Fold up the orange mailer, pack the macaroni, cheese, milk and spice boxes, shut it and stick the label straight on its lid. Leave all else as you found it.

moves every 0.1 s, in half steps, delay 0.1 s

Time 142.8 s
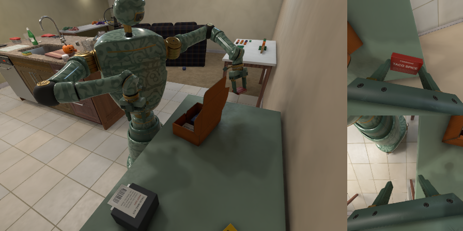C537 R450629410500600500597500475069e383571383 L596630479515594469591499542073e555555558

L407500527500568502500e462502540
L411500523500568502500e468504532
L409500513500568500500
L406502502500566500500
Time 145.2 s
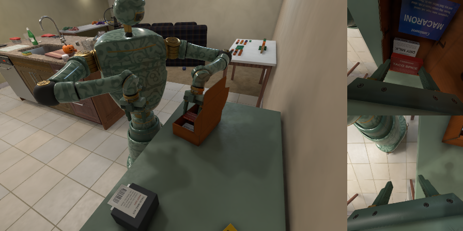C537 R450629410500600500597500475069e383571383 L519636420479594473578500438073e573583494

L500530500
L500560498
L500572498
L500568500
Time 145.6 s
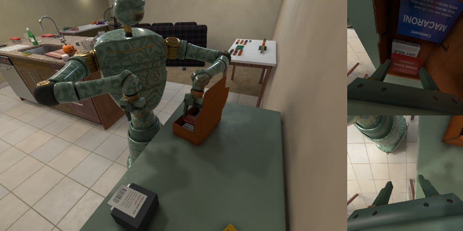C537 R450629410500600500597500475069e383571383 L519646420479594474578500438073e572588494

L500550502
L500528502498500500513
hold
hold
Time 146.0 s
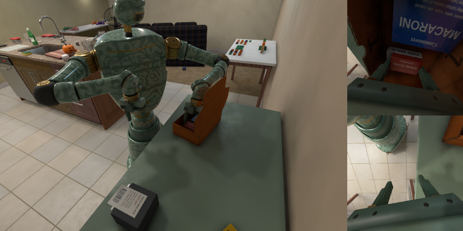C537 R450629410500600500597500475069e383571383 L519653420478594473578500437086e571591494

hold
hold
hold
L500454500
L500412504
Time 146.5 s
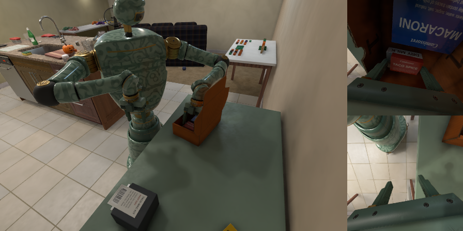C537 R450629410500600500597500475069e383571383 L520647420478594473578500437086e572590494

L509400516
L520412531502500500500
L537442554
L550472575
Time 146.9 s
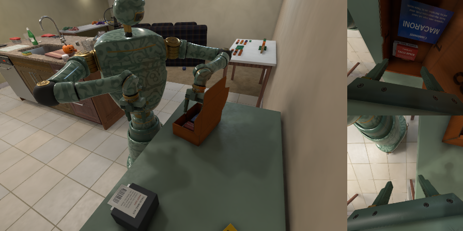C537 R450629410500600500597500475069e383571383 L525632428479594473578500438086e575580502

L557490585
L557498587
L559500587
L557498585
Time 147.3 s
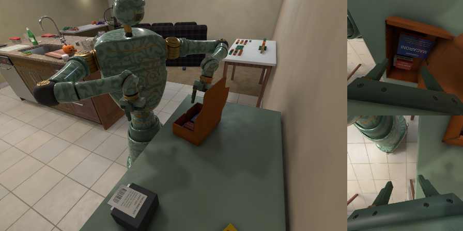C537 R450629410500600500597500475069e383571383 L538631446479594473578500438086e573572527

L559498585
L559500585
L559500585e451462591
L557500585500500500500e447470583
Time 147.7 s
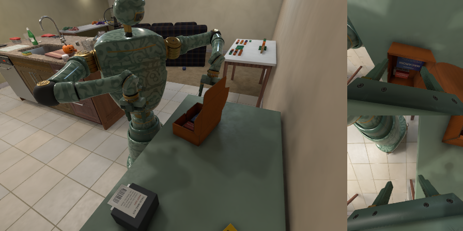C537 R450629410500600500597500475069e383571383 L550631463479594473578500438086e564562548

L559500585e446474571
L559500585e449476559
L559500585e453482549
L555500577e458488541
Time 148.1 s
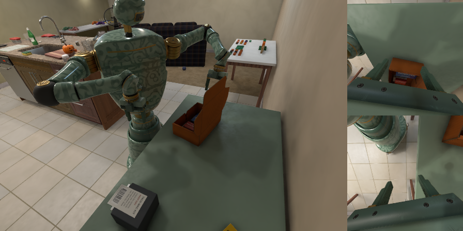C537 R450629410500600500597500475069e383571383 L563631481479594473578500438086e553557562

L533500550500500500500
hold
hold
L500500498
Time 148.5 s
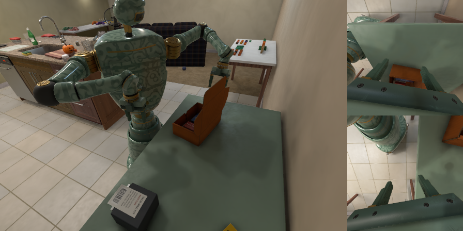C537 R450629410500600500597500475069e383571383 L567631487479594473578500438086e550557565

hold
B500497504
L500498500 B501493512
B503487521
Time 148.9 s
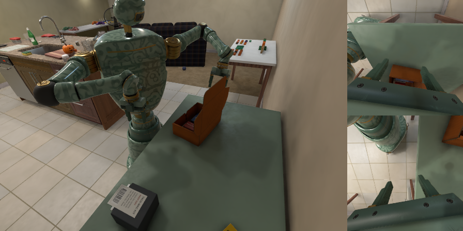C537 R451629409500600500597500478069e384571381 L566631489479594472580500440086e548557566

L498498500 B504481530
B505476538
B506472546
B507468553
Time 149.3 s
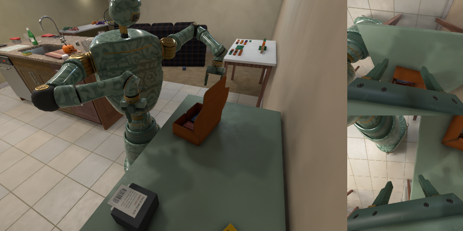C537 R453629405500600500599500490069e389571371 L557631499483594470586500450086e532557572

B508464560
B509460566
B510457570
B511454575
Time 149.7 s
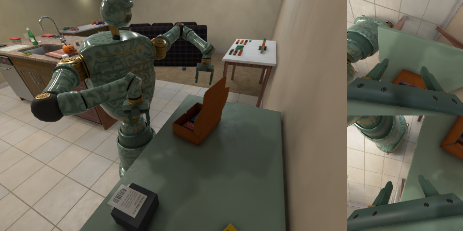C537 R458629400500600500600500510069e402571354 L541631513489594467595500468086e503557579

B512452579
B512450581
B512450582
B513450583
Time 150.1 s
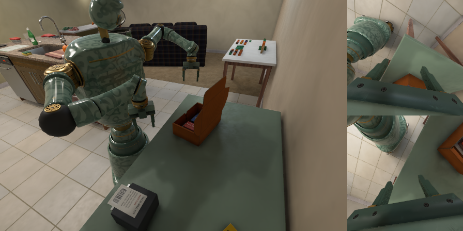C537 R464629395500600500595500531069e421571337 L522631523496594466599500489086e466557580

B513449583
B512450582
B512452579
B511454576
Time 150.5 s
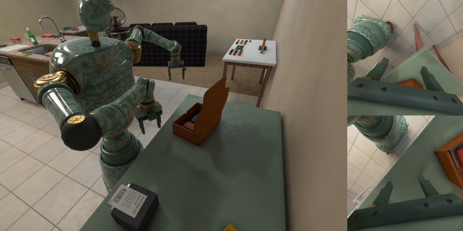C537 R473629392500600500583500555069e445571325 L494631530506594466599500516086e430557571

B511456572
B510459567
B509462562
B507467555
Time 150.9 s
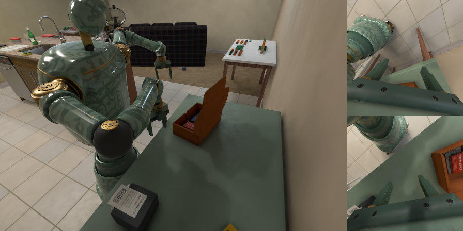C537 R480629390500600500572500569069e467571319 L476631530512594468594500533086e401557557

B506471547
B505475540
B504480532
B503486523
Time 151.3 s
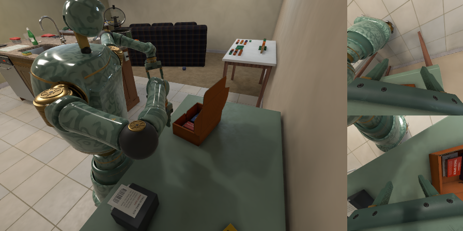C537 R484629390500600500563500577069e480571318 L463631529516594469590500545086e386557546

B502491514
B500496506
hold
hold
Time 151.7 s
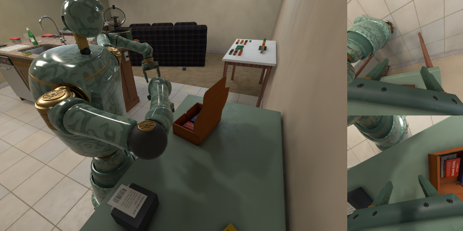C537 R485629390500600500561500579069e483571318 L460631528516594470588500547086e383557543

hold
hold
hold
hold
R511500455498486496500
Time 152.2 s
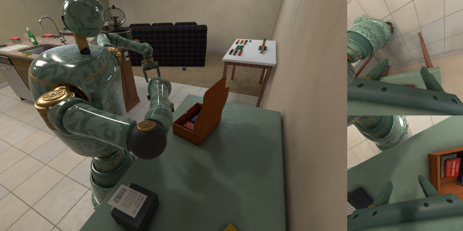C537 R485629390500600500561500579069e483571318 L461631528516594470588500547086e383557544

R523500411498472492500
R526502390496468492500
R528502392496468492500e433518414
R530500396496468492500e427520420
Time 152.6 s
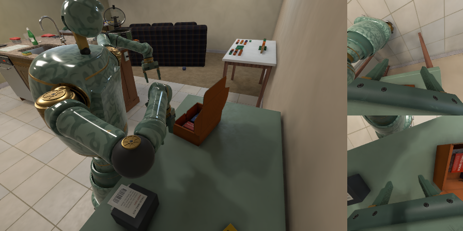C537 R490629370506600499543499590069e471574300 L460631528516594470588500547086e383557544

R532502396496466492505
R538502398495466490500
R546502401497468490506
R555502407499468490500
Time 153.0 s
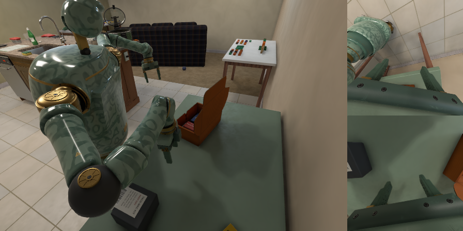C537 R499630348513599499519498598080e454577286 L460631528516594470588500547086e383557543

R561502412499466490506
R565502414499466490500
R565502414499468490506
R565502414501468490500
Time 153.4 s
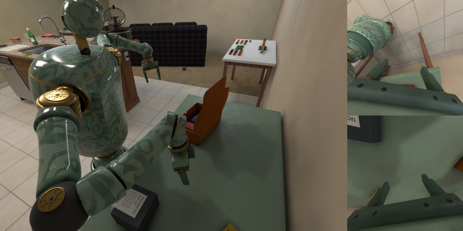C537 R511630331519598503498498600092e445578281 L461631528516594470588500547086e383557543

R565502414501466490506
R565500414501466490500
R565500416501468490506
R565502418501468490500
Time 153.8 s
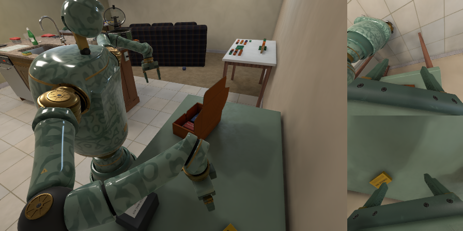C537 R526630310525596510471497596104e444579281 L461631528516594470588500547086e383557543

R563504418501466490506
R563510420501468490500
R560524428501472490500
R539558456500482492500
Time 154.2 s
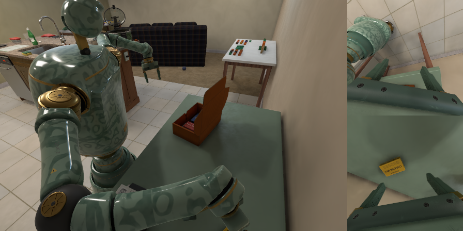C537 R538632295527595517451498587110e451582285 L460631528516594470588500547086e383557543

R517586483500492496500
R504572498
R500540502
R500516504
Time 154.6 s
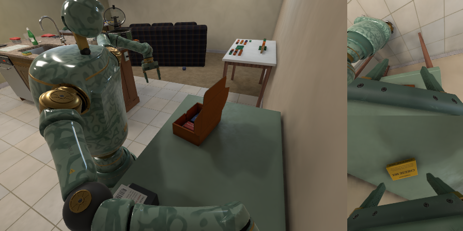C537 R541647290529594519446499584110e454588288 L461631528516594470588500547086e383557543

hold
hold
hold
R504508500500496500500
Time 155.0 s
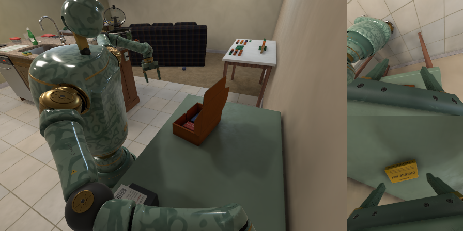C537 R542648291529594519446500584110e454588288 L461631528516594470588500547086e383557543

R508520500
R506536502
R502544500
R500538500
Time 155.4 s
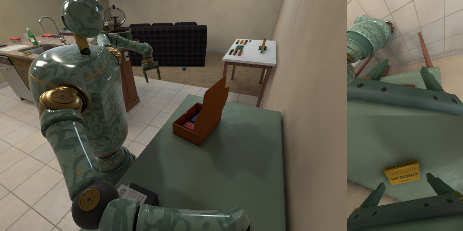C537 R543655291528594519445499583110e456592291 L461631528516594470588500547086e383557544

R500526500498500498479
R498514500
R498506500500500500500
hold
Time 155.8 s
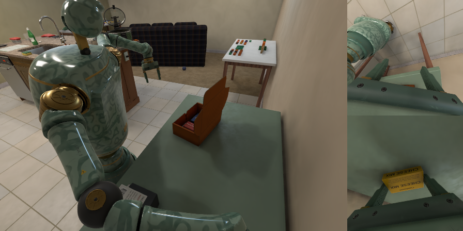C537 R543658290529594519445500583090e457593292 L460631528516594470588500547086e383557543

R500502500
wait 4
R500500500500500500497
R500496500
R500482500
R500460500
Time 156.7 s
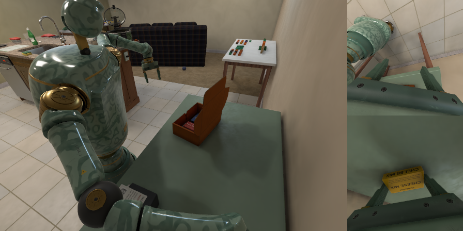C537 R543658290529594519445500583090e456593292 L461631528516594470588500547086e383557544

R500426500e493460482
R498400502e491450479
R493390510500498500500e487456479
R484400527
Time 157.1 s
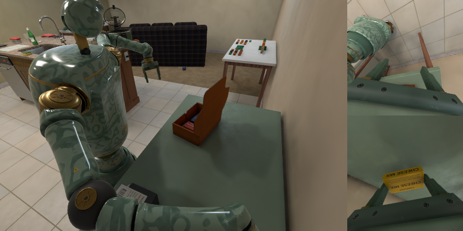C537 R542638291529594519444501583090e454584287 L461631528516594470588500547086e383557544

R467430554500496500500
R451462579
R443486591502494502500
R441496596502494502500
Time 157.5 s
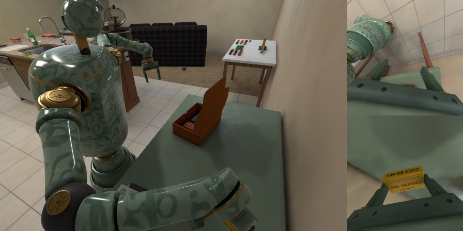C537 R535628304529594519443501582090e446580282 L461631528516594470588500547086e383557544

R440502598502494502500
R440502598502494500500
R440500598502494500500
R440500600502494502500
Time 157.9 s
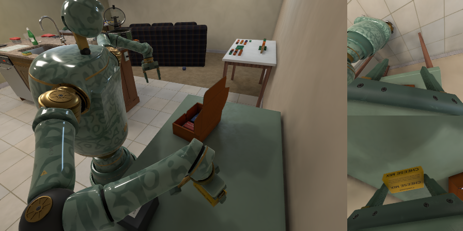C537 R521628327528594520439501579090e442580280 L461631528516594470588500547086e383557544

R440502600500494502500
R440502600500494500500
R440500598502494500500
R442500598502494502500
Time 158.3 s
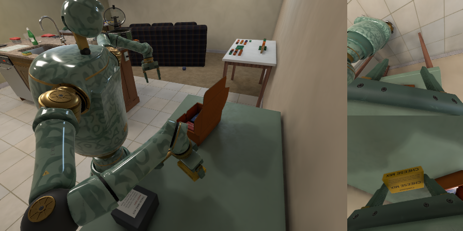C537 R508629347527594521436501577090e445581282 L461631528516594470588500547086e383557544

R444500597502494502500e544506525
R444500599500494500500
R444498597500494500500
R446500597502494502500
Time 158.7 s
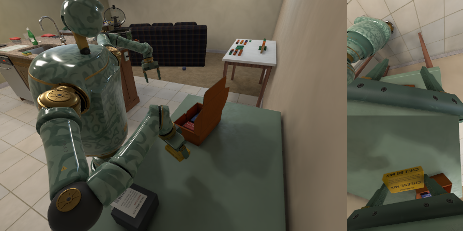C537 R497629366526594522433501575090e456583289 L460631528516594470588500547086e383557544

R456500601502494500500
R470500604500492500500
R502500602500492500500
R536502596502494500500
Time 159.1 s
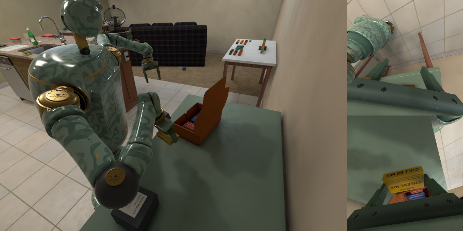C537 R491629390525594524429501571090e473586305 L460631528516594470588500547086e383557544

R563504586502494500500
R577506578
R581506575500496500500
R583504575500494500500
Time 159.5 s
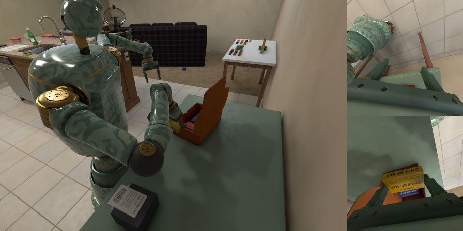C537 R503631406523594524427500569090e483588323 L461631528516594470588500547086e383557544

R583504575502494500500
R583504575502494498500
R584504573502494498500
R584504573502496498500
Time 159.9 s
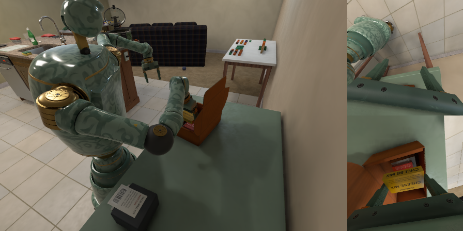C537 R520632423522594525424500565090e487589343 L461631528516594470588500547086e383557544

R585504575502496498500
R578504570502496498500
R550506541
R521506513
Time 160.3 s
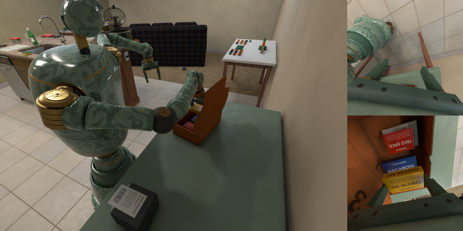C537 R537633439521594526422500563090e487587363 L461631528516594470588500547086e383557544

R506504496502500498500
hold
hold
hold
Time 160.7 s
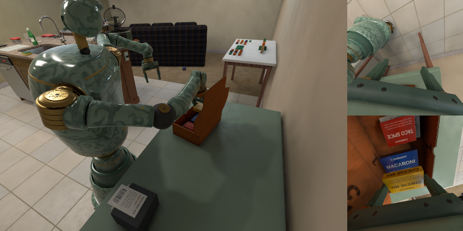C537 R538634439521594527422500562090e487588363 L461631528516594470588500547086e383557544

hold
hold
R500498496
hold
hold
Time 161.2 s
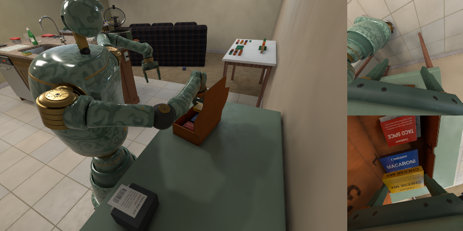C537 R538634438522594527422500562090e487588362 L461631528516594470588500547086e383557544

hold
R500528500
R498556498
R496570500
R498564500
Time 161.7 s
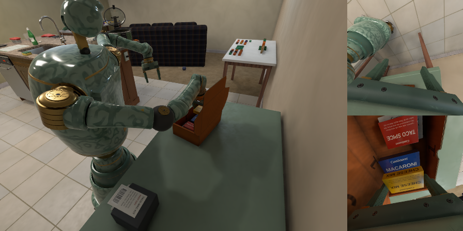C537 R538642438521594527422500563090e486593363 L461631528516594470588500547086e383557544

R498546500
R500526498500498500511
hold
hold
